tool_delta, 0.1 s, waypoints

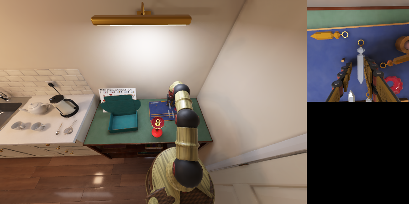R 204 1038 783, 0 100 0, 100 0 6, 29. Base. Camera 1080, 0 78 62, 100 0 0

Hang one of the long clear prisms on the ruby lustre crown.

R498498510500500500499 B500500500
